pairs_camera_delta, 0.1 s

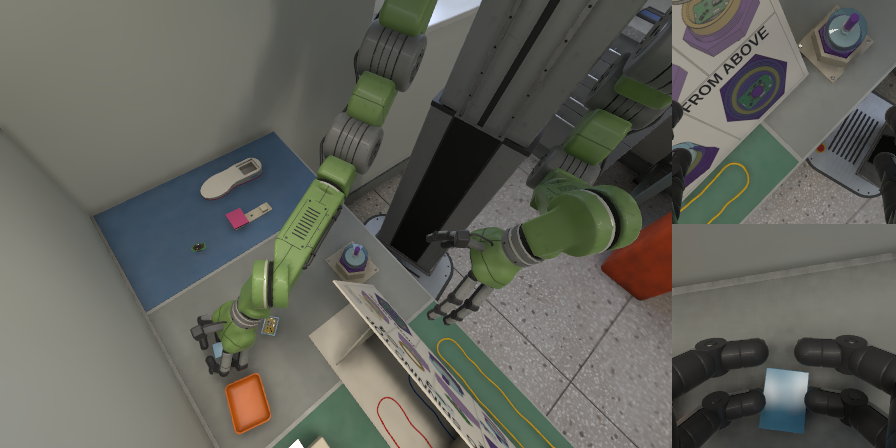R -253 264 681, -58 65 49, -51 -76 40, 14, tips 18 -16 128, 18 14 127, -18 20 130, -18 -20 130. L 191 96 605, -48 40 78, 13 -85 51, 126, tips 18 74 147, 18 -74 147, -18 -74 147, -18 74 147. Base. Camera 1553, 9 -52 -85

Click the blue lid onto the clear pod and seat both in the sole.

R: position x=+2 y=-7 z=-12 grip=-1 thumb thumb_x=+0 thumb_y=+0 thumb_z=+0 index index_x=+0 index_y=+0 index_z=+0 middle middle_x=+0 middle_y=-7 middle_z=-4 ring ring_x=+0 ring_y=+7 ring_z=-4 | L: position x=+0 y=+0 z=+0 rotation rx=+0.0 ry=+0.1 rz=+0.0 | base forward=+0 left=+0 turn_left=+0.0
